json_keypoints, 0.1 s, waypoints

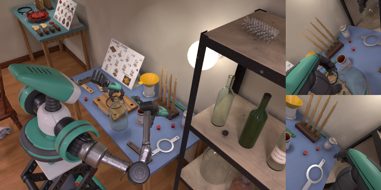R 515 -269 998, 0 0 -100, 100 0 0, 96, tips 15 -12 123, 21 106 124, 4 106 125, -13 107 122, -28 104 102. L 450 33 1007, 0 0 -100, -95 32 0, 31, tips 18 -23 124, 24 -70 126, 6 -69 125, -10 -42 57, -22 -42 51. Base. Camera -211 -915 2045, 51 55 -66, 73 -68 1
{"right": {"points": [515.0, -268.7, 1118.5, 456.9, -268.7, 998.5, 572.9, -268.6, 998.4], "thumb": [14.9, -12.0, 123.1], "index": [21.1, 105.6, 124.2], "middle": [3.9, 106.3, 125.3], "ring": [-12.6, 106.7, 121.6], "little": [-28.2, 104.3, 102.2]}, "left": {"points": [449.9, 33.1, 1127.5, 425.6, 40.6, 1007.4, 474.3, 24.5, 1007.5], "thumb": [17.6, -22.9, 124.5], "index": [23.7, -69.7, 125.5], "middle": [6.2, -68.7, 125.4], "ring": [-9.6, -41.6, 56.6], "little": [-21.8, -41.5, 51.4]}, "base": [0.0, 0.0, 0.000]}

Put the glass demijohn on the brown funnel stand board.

{"right": {"points": [514.4, -268.2, 1118.7, 456.3, -268.3, 998.7, 572.3, -268.3, 998.7]}, "left": {"points": [474.3, 69.0, 1160.1, 456.9, 73.1, 1040.0, 491.8, 63.8, 1040.1], "thumb": [17.7, -56.1, 111.5], "index": [21.0, -49.8, 119.4], "middle": [6.0, -52.5, 118.3], "ring": [-9.7, -41.9, 56.3], "little": [-21.2, -40.8, 51.8]}}
